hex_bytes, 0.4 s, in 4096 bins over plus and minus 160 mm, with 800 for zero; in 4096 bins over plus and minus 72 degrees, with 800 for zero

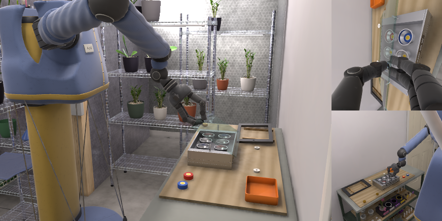R 148 379 1286, 68 70 -20, -68 71 18, 0, tips 0 -8 173, 15 13 177, -15 12 176. Base. Camera 551, 0 26 97, 100 1 0

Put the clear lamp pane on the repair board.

8085677F5800800800FFF800800800800800800800800800800800800
